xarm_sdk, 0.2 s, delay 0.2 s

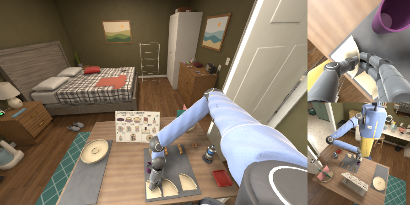R 397 -195 35, -4 9 -99, 43 -90 -10, 0, tips 0 -9 176, 15 10 178, -15 10 177. Head -26 34. Camera 119 -62 915, 75 -35 -56, -43 -90 -2
arm.set_servo_cartesian([397.1, -195.1, 34.7, -174.2, -0.1, 25.3])
arm.set_gripper_position(0)
arm.move_thumb(0.0, -8.7, 176.1)
arm.move_index(15.2, 9.8, 177.8)
arm.move_middle(-15.2, 10.4, 177.5)
head.move(-25.6, 34.2)

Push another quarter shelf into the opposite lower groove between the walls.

arm.set_servo_cartesian([418.7, -211.9, 106.0, -174.4, 1.4, 12.2])
arm.move_thumb(0.0, 9.2, 166.6)
arm.move_index(15.2, -4.8, 171.1)
arm.move_middle(-15.2, -3.5, 171.5)
